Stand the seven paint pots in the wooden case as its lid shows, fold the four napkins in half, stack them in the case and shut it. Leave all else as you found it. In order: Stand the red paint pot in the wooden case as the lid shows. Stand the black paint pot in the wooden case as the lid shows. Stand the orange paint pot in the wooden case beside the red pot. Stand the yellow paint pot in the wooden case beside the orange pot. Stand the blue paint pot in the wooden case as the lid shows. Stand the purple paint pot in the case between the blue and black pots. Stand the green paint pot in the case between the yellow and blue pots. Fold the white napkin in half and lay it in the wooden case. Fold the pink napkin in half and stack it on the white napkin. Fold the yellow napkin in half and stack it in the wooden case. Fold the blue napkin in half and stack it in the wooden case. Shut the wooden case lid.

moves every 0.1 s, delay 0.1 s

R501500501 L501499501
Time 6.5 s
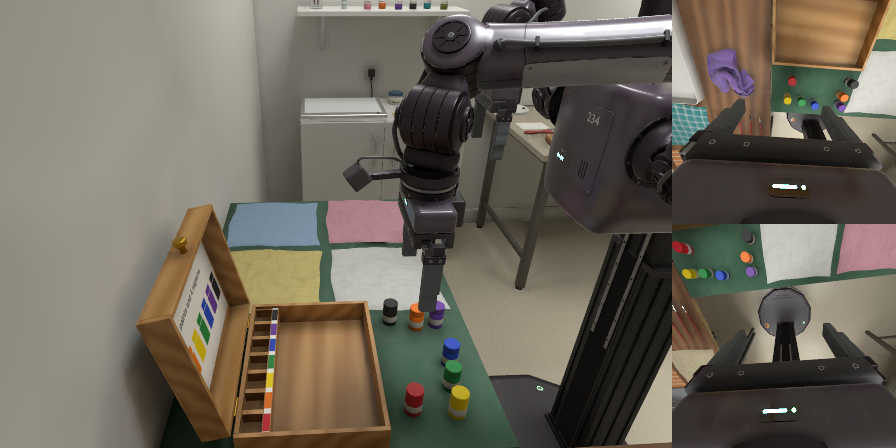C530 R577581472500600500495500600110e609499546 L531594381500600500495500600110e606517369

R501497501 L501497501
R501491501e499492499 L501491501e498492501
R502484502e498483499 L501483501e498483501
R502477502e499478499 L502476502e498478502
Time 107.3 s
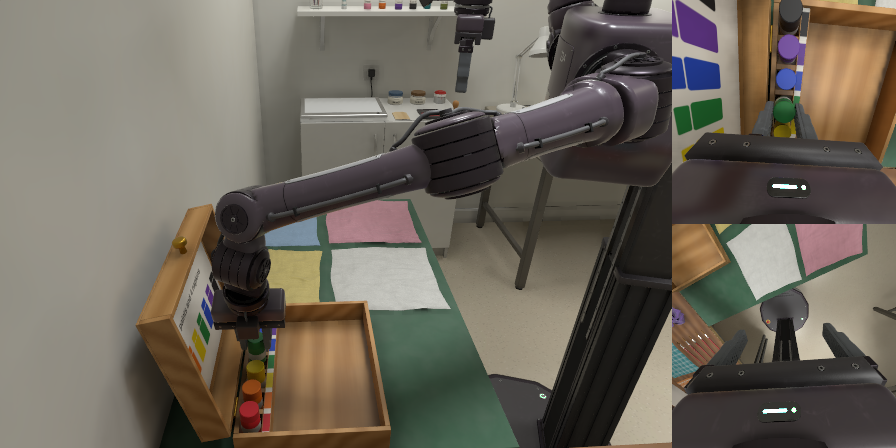C530 R567556494500600500525500597110e620475555 L469648406498597526600500506029e542551388

hold
L502501500
L502504500
L503506500
L503507501
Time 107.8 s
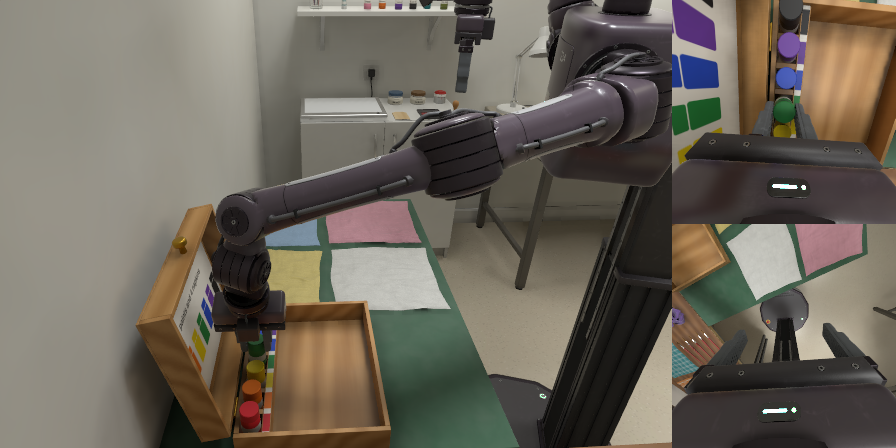C530 R567556494500600500525500597110e620475555 L469649406498597526600500506029e541552388

L502507501
L502506501
L502506500
L502506501
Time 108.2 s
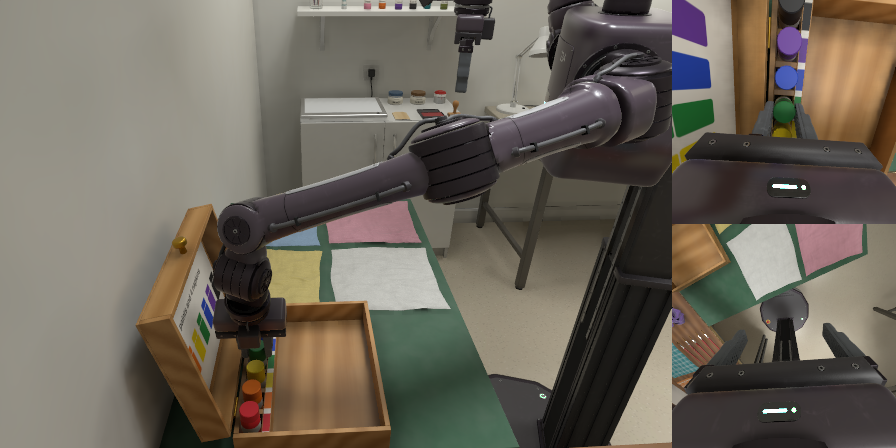C530 R567556494500600500525500597110e620475555 L470653406498597526600500506029e541554389

L502503501
hold
hold
L503500500500500500515
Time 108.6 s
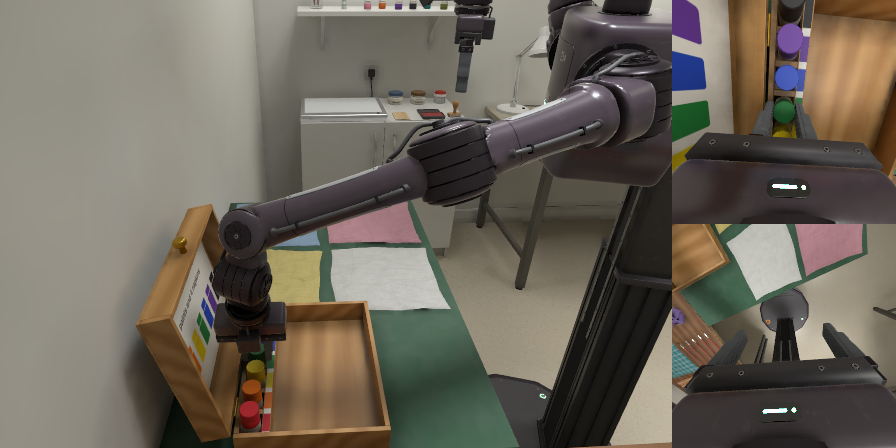C530 R567556494500600500525500597110e620475555 L469655406498597526600500505029e541555391

hold
hold
hold
hold
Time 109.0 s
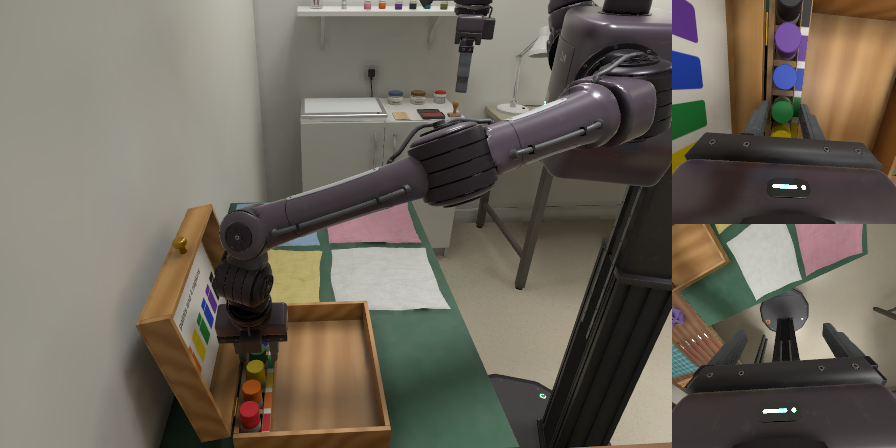C530 R567556494500600500525500597110e620475555 L470655406499597526600500505044e541555390

hold
hold
hold
L501492500
L502485499
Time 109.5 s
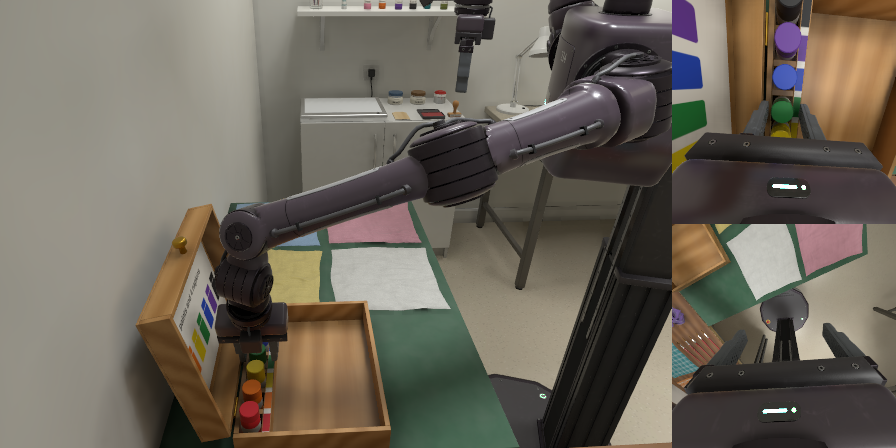C530 R567556494500600500525500597110e620475555 L470655406499597526600500505044e541555391

L503479498
L506477500500500500503
L513479504497500500500
L520482511494500500509
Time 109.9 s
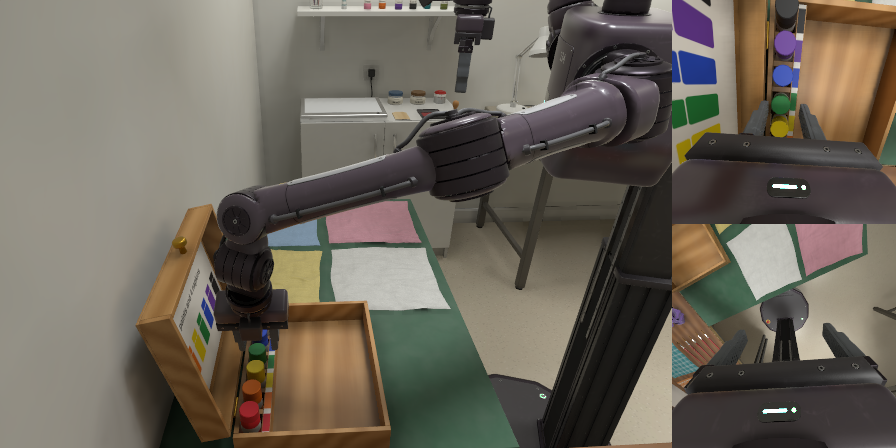C530 R567556494500600500525500597110e620475555 L471646405499597525600500506044e543551385

L528483518492500500500e509483483
L535482523490501500506e508485485
L538482525489501499500e505489492
L538483526490501499503e502492497
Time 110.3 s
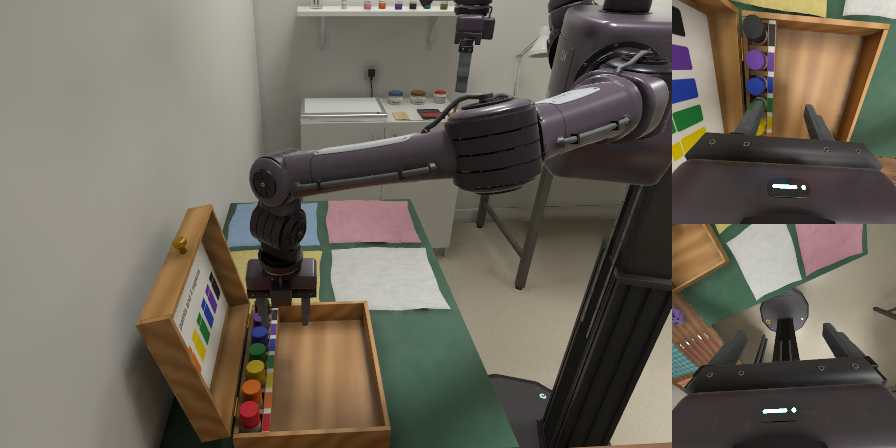C530 R567556494500600500525500597110e619474555 L484639413499599512600501505059e548544376

L537485528491501499500e498493501
L536489530493501499500e495491508
L534493534e494490509
L534497537e493494511
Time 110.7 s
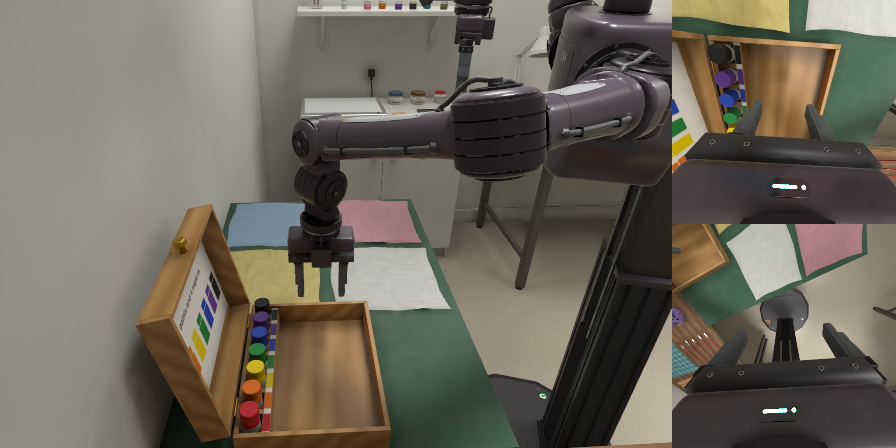C530 R567556494500600500525500597110e619474555 L499634426500600500600500504062e548540376

L533498537
L533498538e490497517
L533499538e489493520
L533499538e489494521
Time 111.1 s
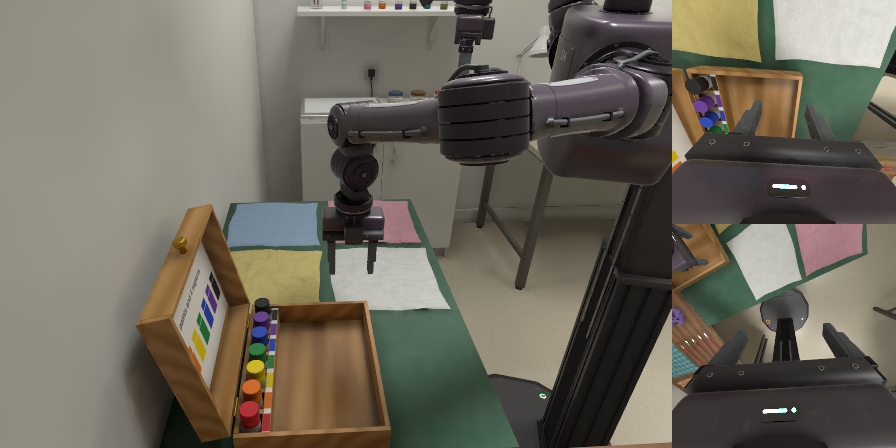C530 R567556494500600500525500597110e619474555 L513633443500600500600500504062e545538381

L534499537
L533498537
L531499535
L527499531
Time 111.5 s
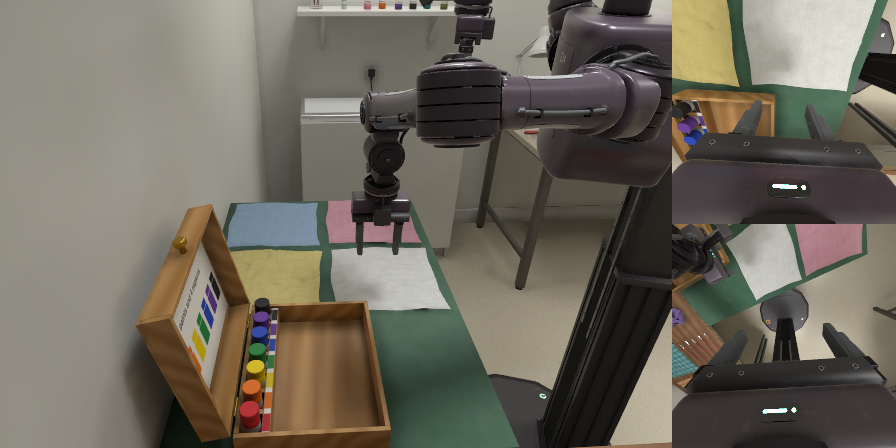C530 R567556494500600500525500597110e620475555 L527633459500600500600500504062e540537390

L520500523
L513499515
L508499507
hold
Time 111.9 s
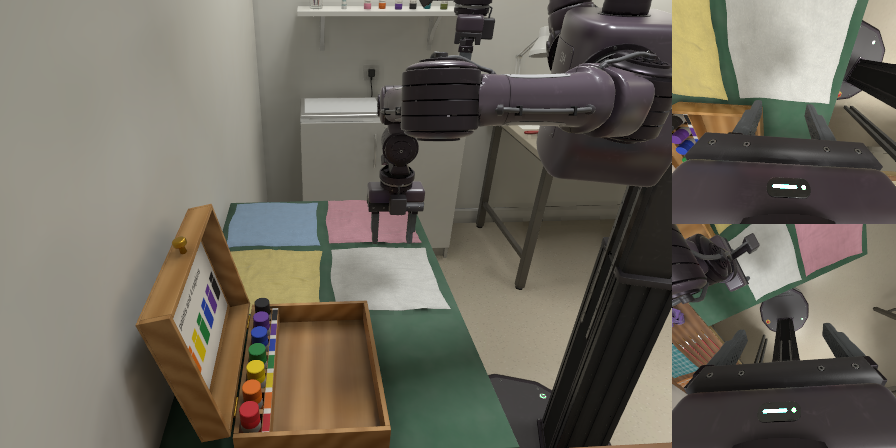C530 R567556494500600500525500597110e620475555 L534633468500600500600500504062e537538399

hold
hold
hold
hold
L500500500
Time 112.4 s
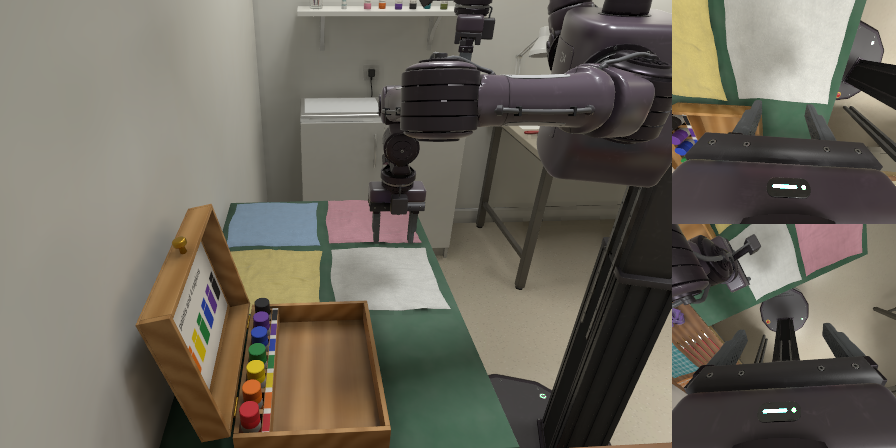C530 R567556494500600500525500597110e620475555 L535633468500600500600500504062e537538400

hold
L500500500
hold
hold
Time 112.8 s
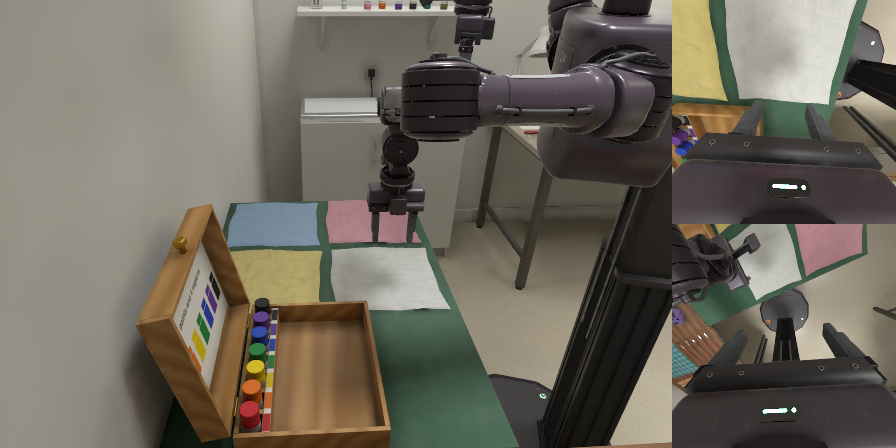C530 R567556494500600500525500597110e620475555 L534633468500600500600500504062e537538399

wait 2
R501500500500501500500
R500501501499504500500
R498502502499506500500
R497502502499509501500
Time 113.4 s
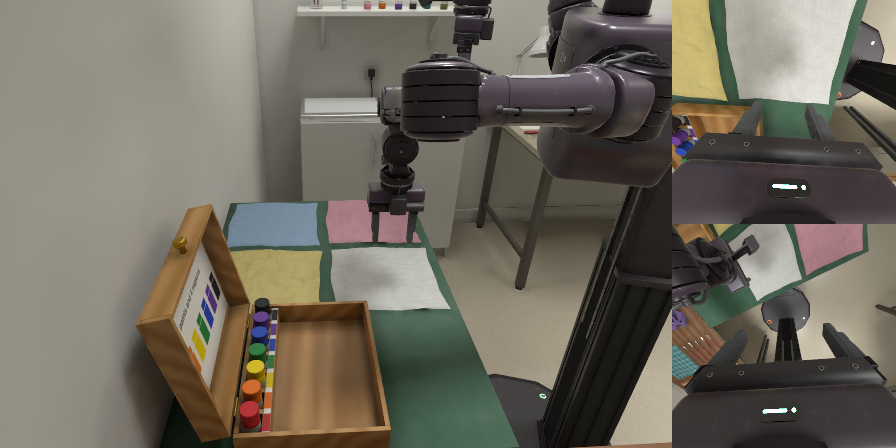C530 R566556494500600499529500596110e619475555 L534633468500600500600500504062e537538400

R497503502499512501500
R496504503498514500500
R495504504498516500500e493502506
R494505504497519501500e493502507
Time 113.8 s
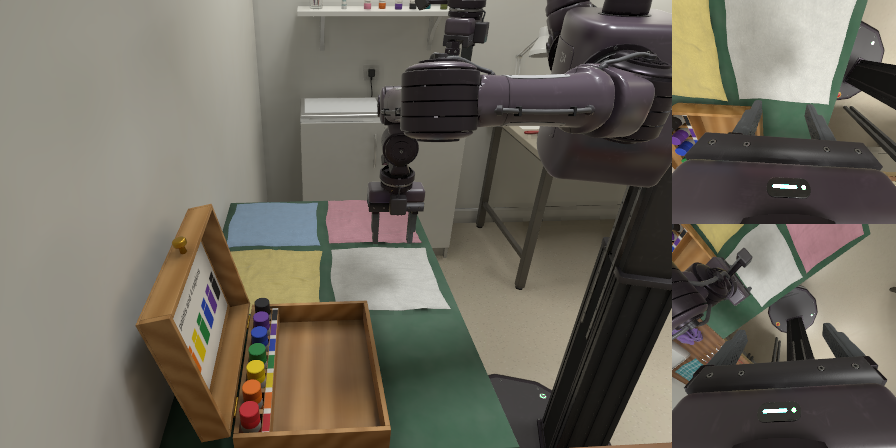C530 R564558496500600497546503589110e617477557 L534633468500600500600500504062e537538400

R493507505497521500500e492505508
R493509506497523500500
R491509506497526500500
R491509507497528499500
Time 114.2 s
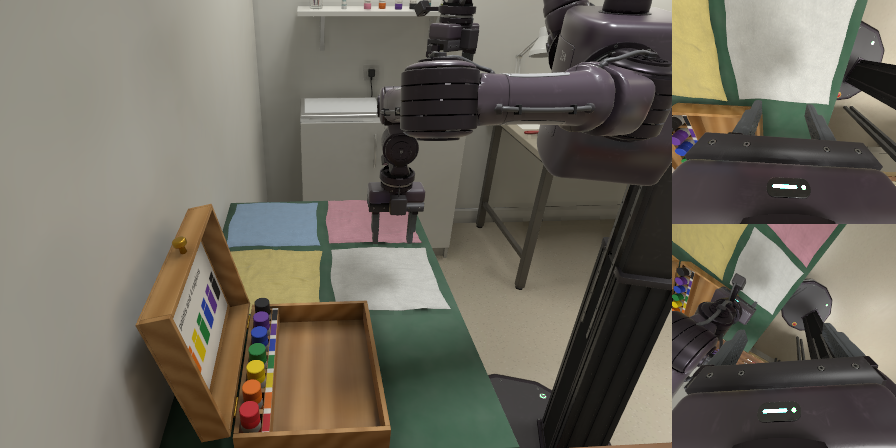C530 R560562498498600493573506568110e614479561 L534633468500600500600500503062e537538400

R491511508496530499500
R491512508496532499500e491510511
R491513510496533498500e492510510
R491515511496535497500e490512511
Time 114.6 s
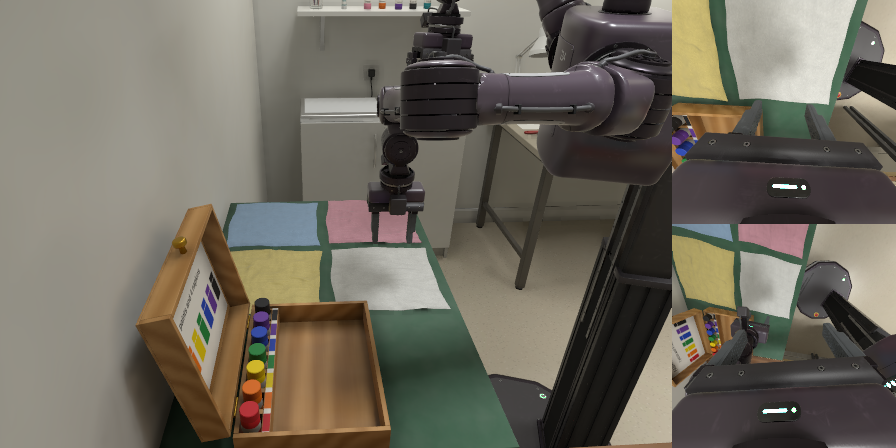C530 R555567501496599489596507527110e610483566 L534633468500600500600500504062e537538400

R491517511496537497500e489515512
R491517512496538497500e490515512
R492518513496539496500
R493520514496540495500
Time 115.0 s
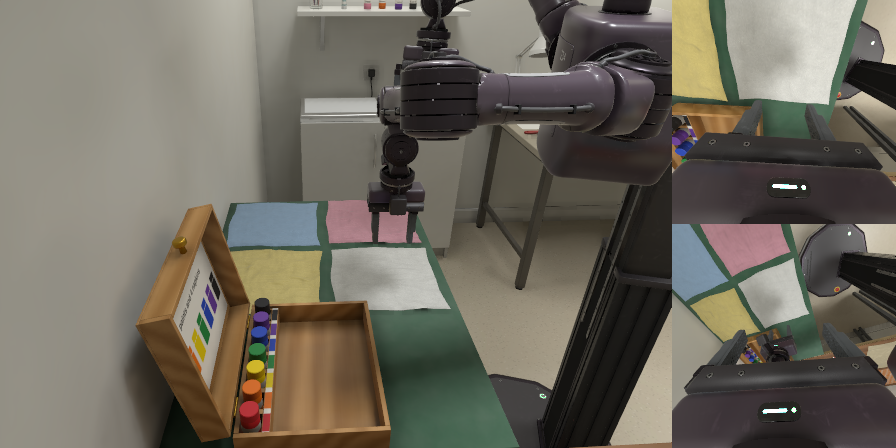C530 R551574506494599486595501470110e606489572 L534633468500600500600500504062e537538400

R494521514497541495500
R494522515497542495500
R496523515497542495500
R498524516497542494500e495517511
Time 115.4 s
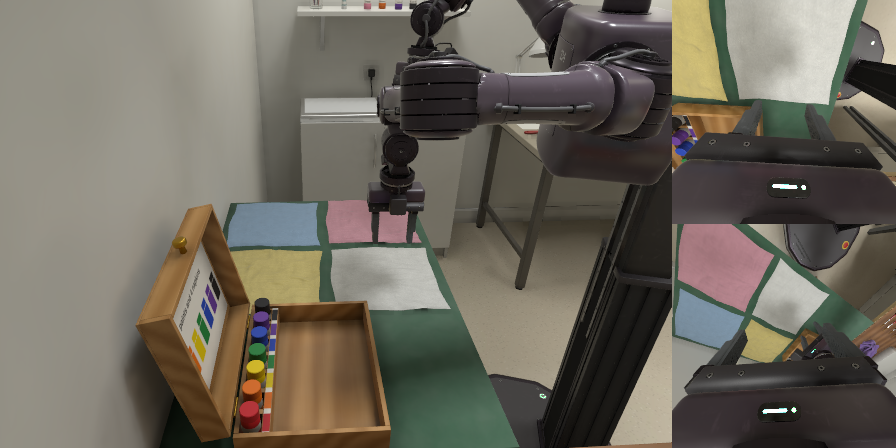C530 R547584513493599484559491420110e602497578 L534633468500600500600500504062e537538400

R499524516497542494500
R500525517498542494500
R502525517498541494500
R503525517498541494500
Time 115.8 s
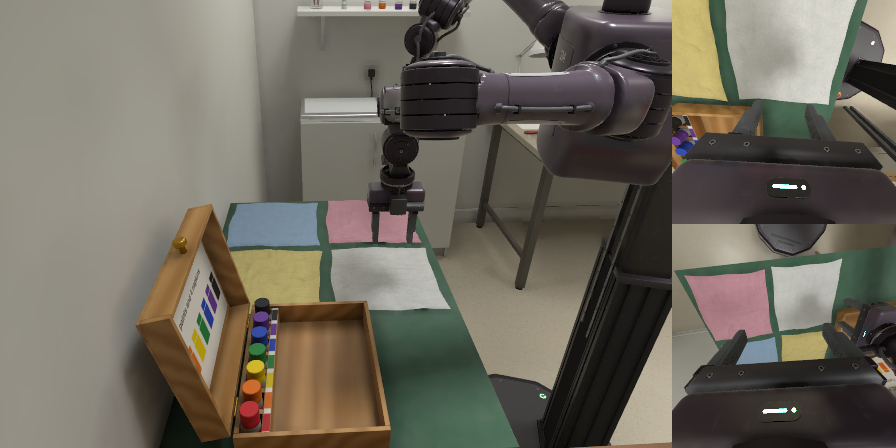C530 R546596520493599485498485401110e601505583 L534633468500600500600500504062e537538400

R504525517499540495500
R506525517500539495500
R508525516500538495500
R509524515500537495500
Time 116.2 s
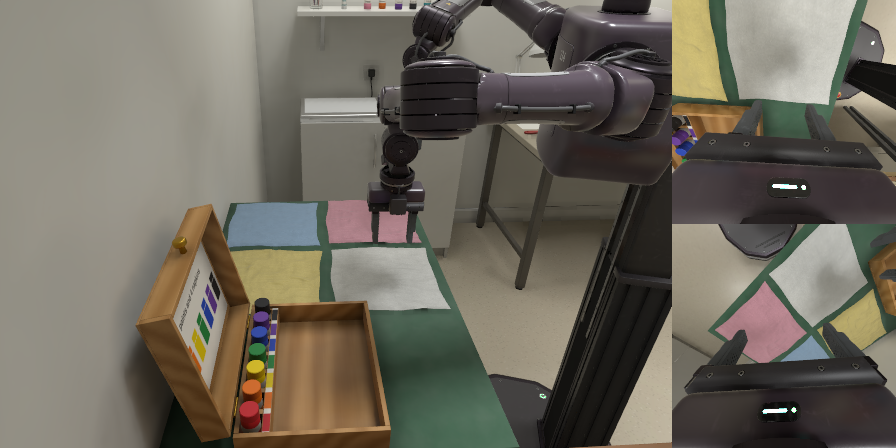C530 R548607528493599488441486421110e601514588 L534633468500600500600500504062e537538400

R510523515500535495500
R510522514501533495500
R511520514501532496500
R511519513501530497500
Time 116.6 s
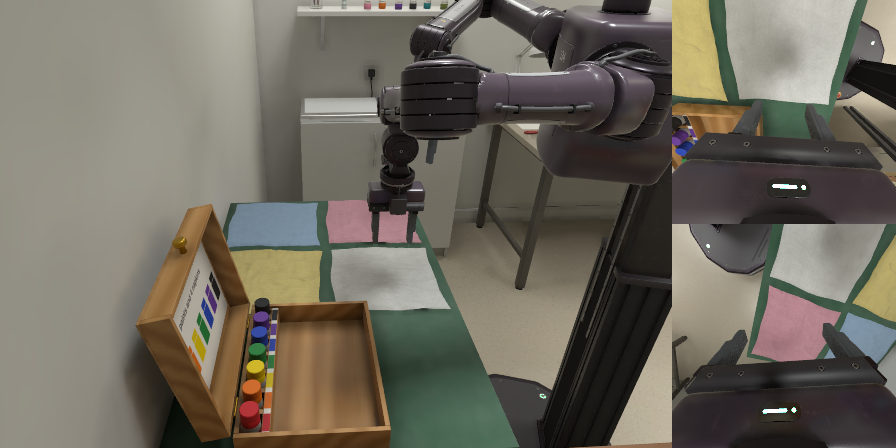C530 R552617535495600492408492462110e601521592 L534633468500600500600500504062e537538400

R511518512501528497500
R512516511502526497500
R511515510502524497500
R511513509502521498500
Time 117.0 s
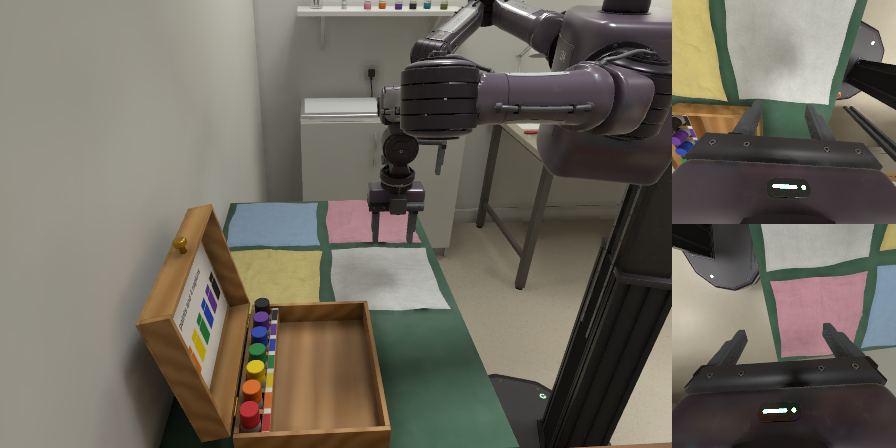C530 R556625540497600496400497503110e603527594 L534633468500600500600500504062e537538400

R510512508502518498500
R509510507502516499500
R508508506501514499500
R507506504501511499500
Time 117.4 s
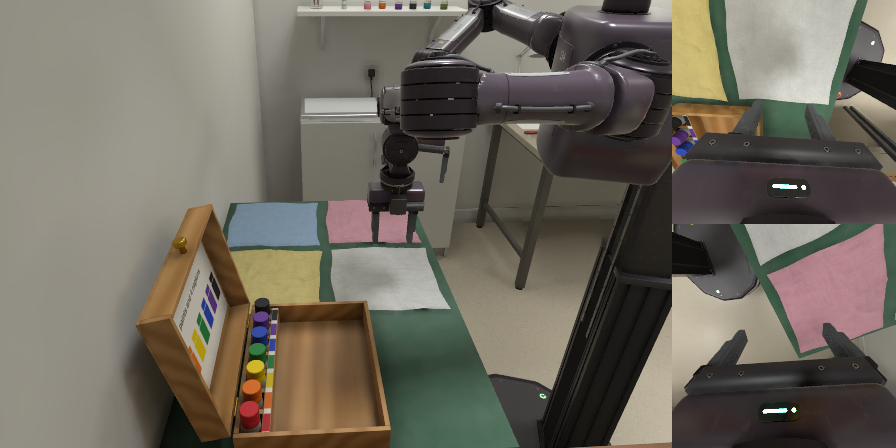C530 R560631544499600499405499530110e604531596 L534633468500600500600500504062e537538400

R505505503501508499500
R504503502501506499500
R502501501
R501500499500501500500
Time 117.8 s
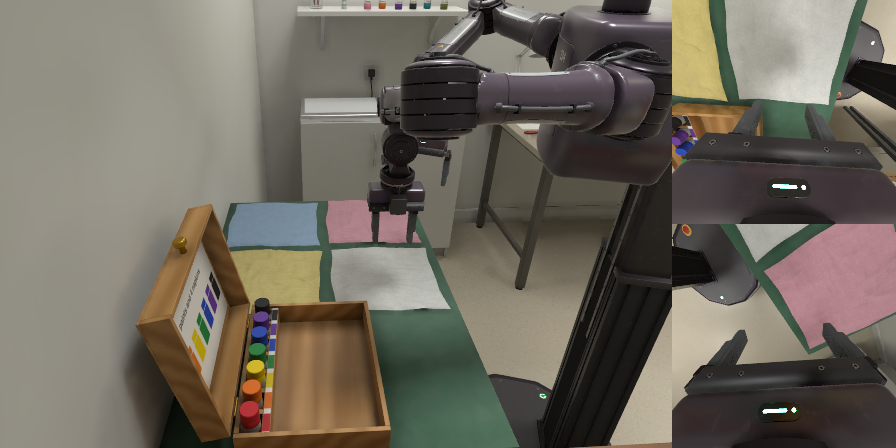C530 R562633546500600500409500541110e605532596 L534633468500600500600500504062e537538400

hold
R501499499
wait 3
R502499499
hold
hold
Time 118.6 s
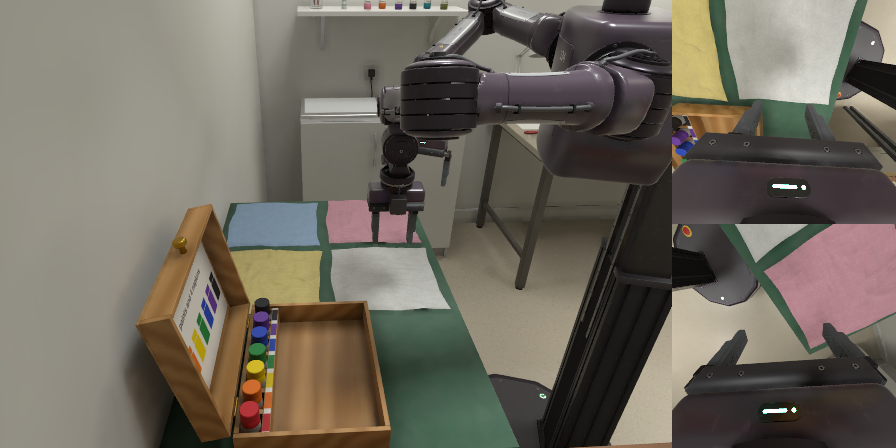C530 R562633546500600500409501541110e605532596 L534633468500600500600500504062e537538400

R501499499
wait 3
L501499501 B500500502
L501499502 B500500504
L502500503500501500500 B500500505
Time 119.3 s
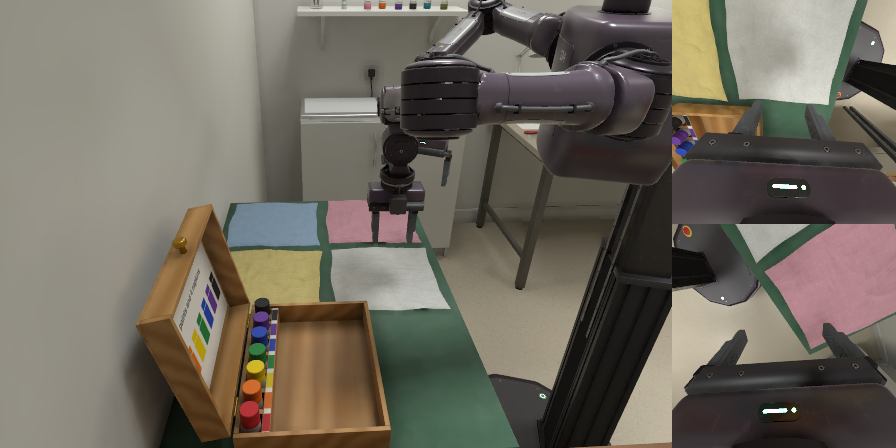C530 R562633545500600500409500541110e605532596 L534633468500600500600500504062e537538400

L502500505500502500500 B501500507
L501499506500502500500 B501500509
L501499507500502500500 B501500511
L501500508500503501500 B500500513
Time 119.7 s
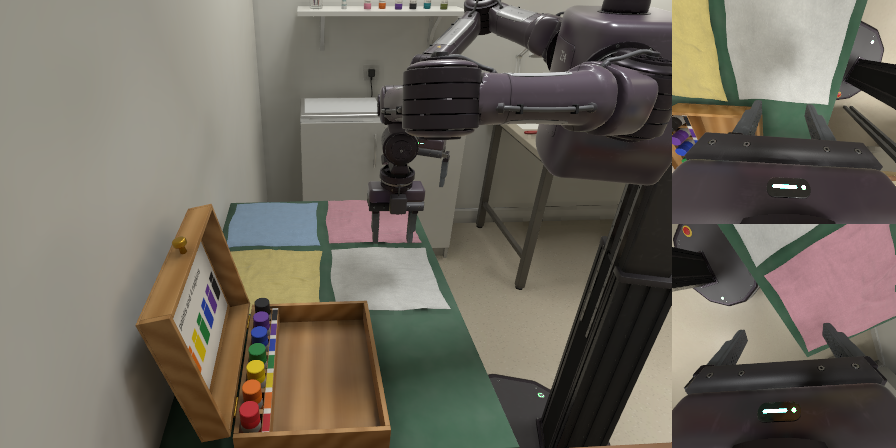C530 R560633544500600500408500539110e602532596 L534633468500600500600500504062e537538400

L502499510500503501500 B501499514
L503499511500503500500 B501499515
L502499512500503500500 B501500517
L501500513501504500500 B501500519
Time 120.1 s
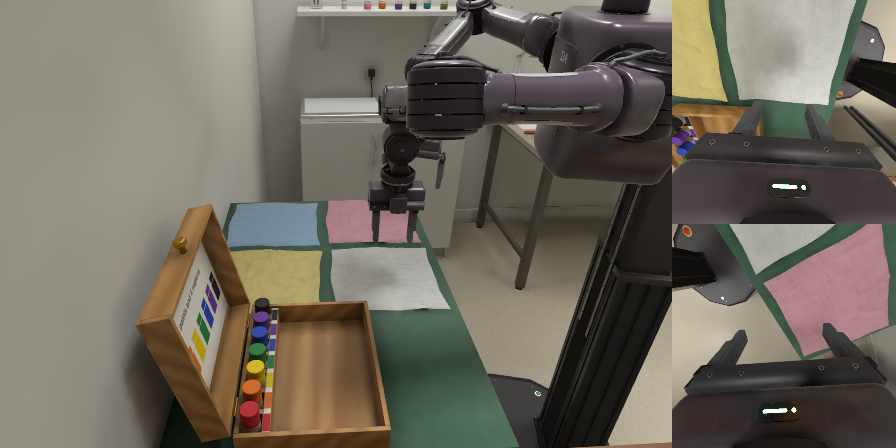C530 R556633540500600500406500535110e597532594 L534633469500600499600500503062e539538401

L502500512501504500500 B501500520
L502499513500504500500 B501500520
L503499515500505500500 B501500521
L503499516500505500500e497498518 B502499522
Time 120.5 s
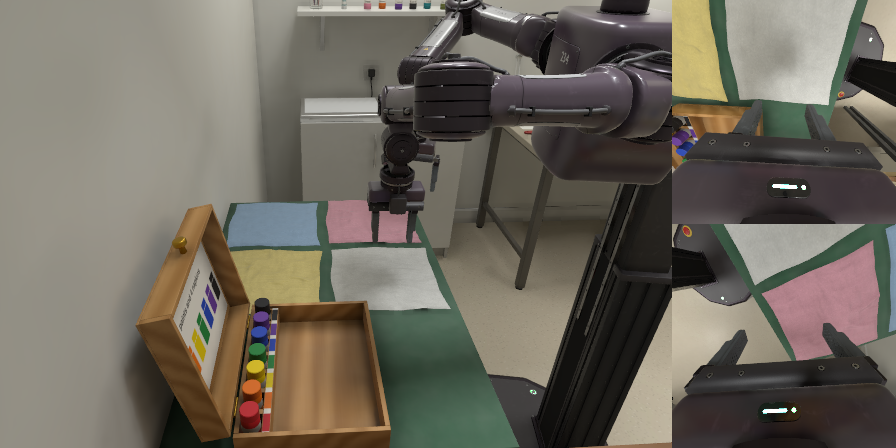C530 R552633535500600500404501529110e589532592 L534633469500600500600500503062e541539400

Re498497498 L502500516500505500500e496497517 B502499523
L502500516500505500500 B501500523
L503499516500504500500 B501500524
L504499515500505501500 B501500524
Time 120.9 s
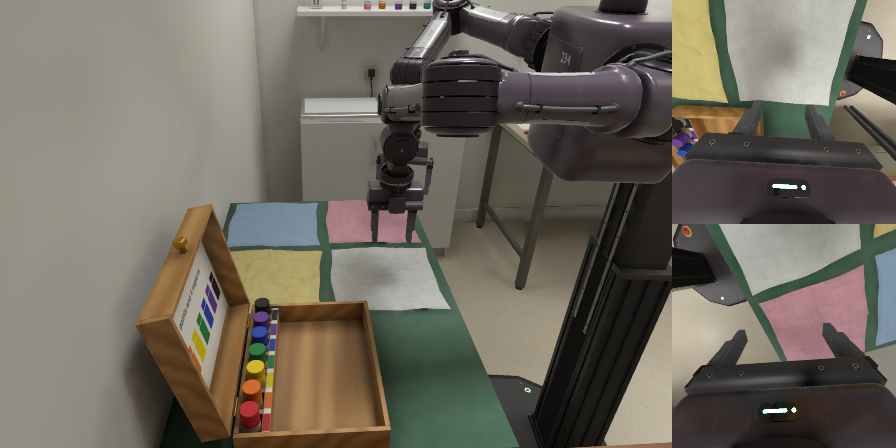C530 R547633529500600500402501522110e580532588 L534633469500600499600500503062e544538401

L503499516501505501500 B502499524
L502499516501505500500 B502499523
L502499516500505500500 B501500523
L503500516500505500500 B501500523
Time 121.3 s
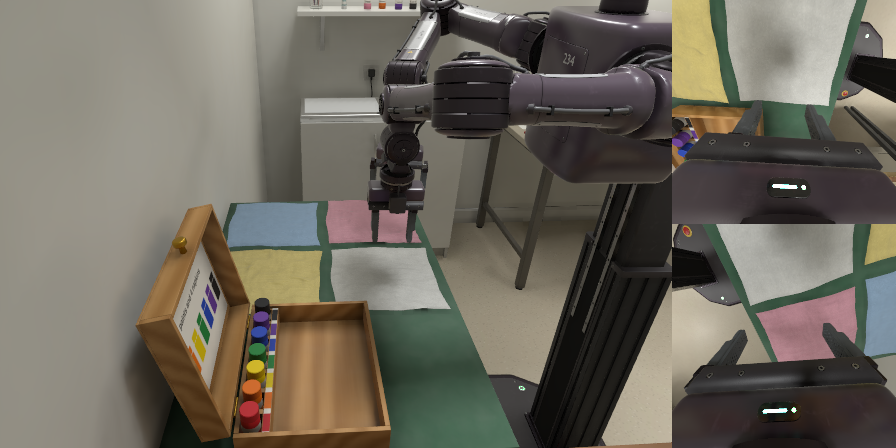C530 R542633522500600500401500515110e571532583 L534633469500600500600500502062e547538402

L503499515500504500500 B501500523
L503499514500504500500 B501499522
L503500514500504500500 B501500521
L503500514500504500500 B502500520
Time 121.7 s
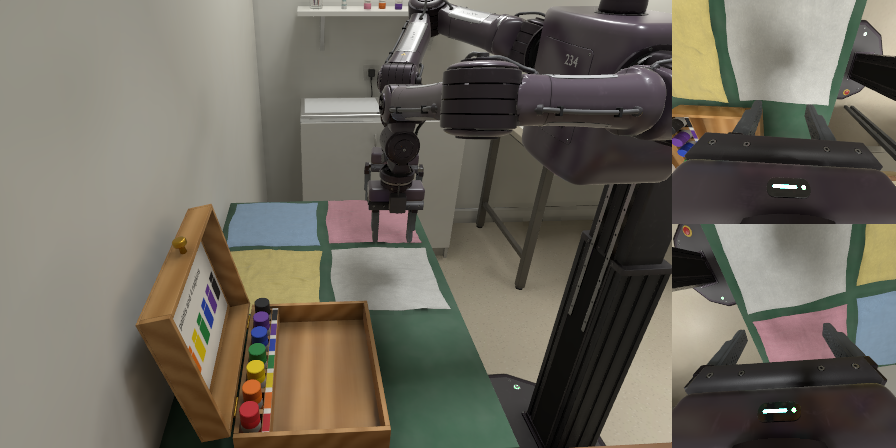C530 R538633516500600500400500508110e562532578 L534633469500600500600500503062e550539403

L502499513501504500500 B501500518
L502499511501504500500 B501499517
L502499510500503501500 B501499516
L503499510500503501500 B501500515
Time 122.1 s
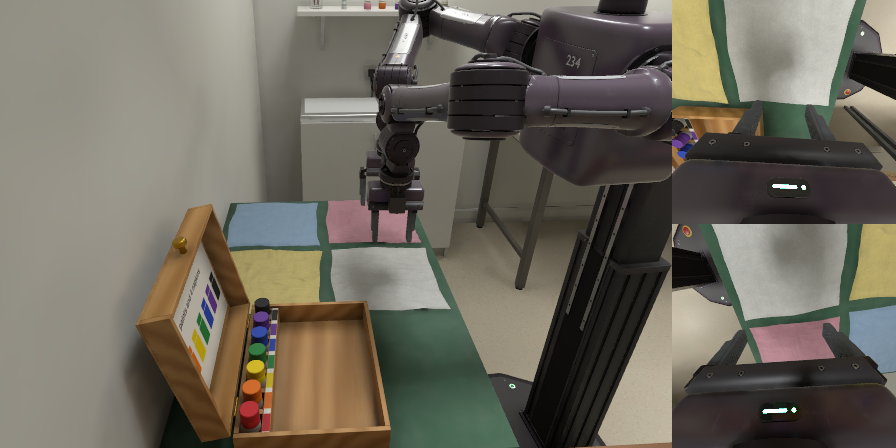C530 R535633510501600500400501502110e556532574 L534633470500600500600500502062e553539403

L502500509500503500500 B501500513
L502500507 B501500511
L502499505500501500500 B500500509
L502499505500502500500e499497506 B500500508
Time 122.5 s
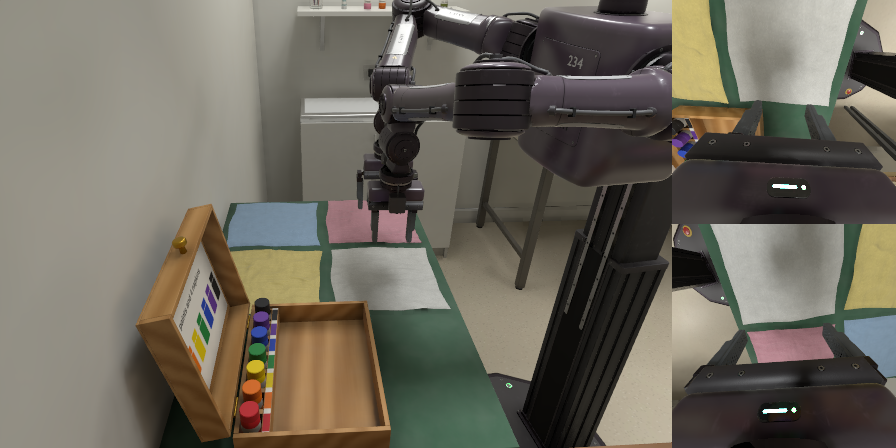C530 R534633506501600500400501498110e551532571 L534633470500600500600500503062e555539404

L502499503 B500500506
L501499502 B501500504
hold
hold
